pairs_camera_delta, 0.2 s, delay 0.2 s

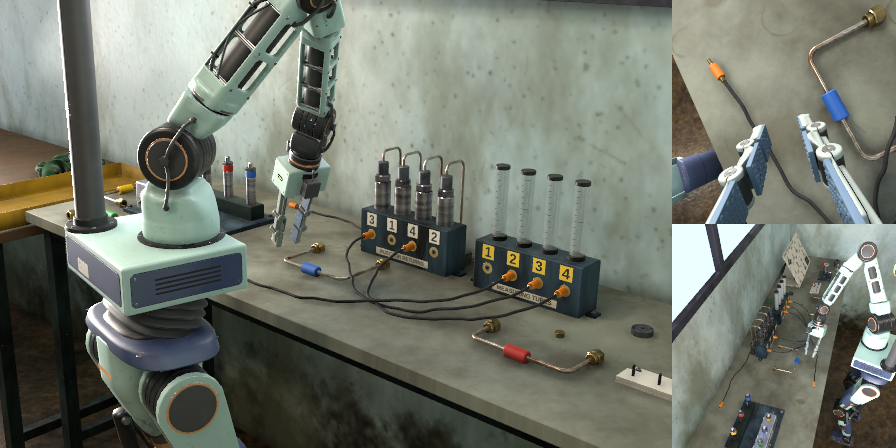R -101 20 1879, -21 78 58, 83 -17 53, 32. Base. Camera 700, 1 -95 -30

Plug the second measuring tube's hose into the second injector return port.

position x=-88 y=+10 z=+31 rotation rx=+0.3 ry=-16.0 rz=-4.9 | base forward=+0 left=+0 turn_left=+0.0
